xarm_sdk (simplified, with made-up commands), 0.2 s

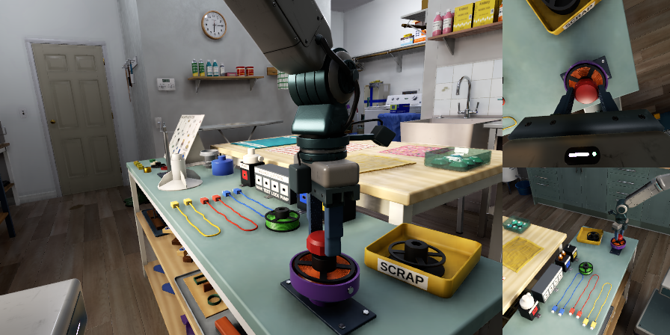R 523 37 104, 1 0 -100, -17 -99 0, 45. Base. Camera 291 -290 300, 35 91 -21, 93 -37 -6
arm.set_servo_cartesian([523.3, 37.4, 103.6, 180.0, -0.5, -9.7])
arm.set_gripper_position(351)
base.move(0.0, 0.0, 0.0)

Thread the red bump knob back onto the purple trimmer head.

arm.set_servo_cartesian([523.7, 37.9, 100.8, 180.0, -0.5, -9.7])
arm.set_gripper_position(275)
